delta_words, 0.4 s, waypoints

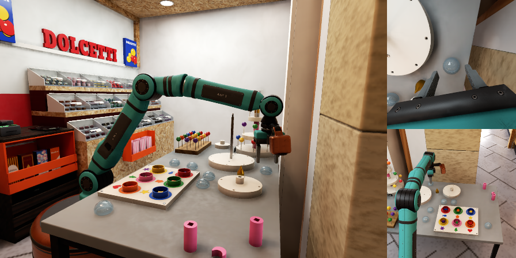R 307 262 897, 0 100 6, 100 0 -2, 64. Camera 1101, 0 15 99, 100 -1 0

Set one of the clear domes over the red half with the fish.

R down 3 tipnear 4 cw 11
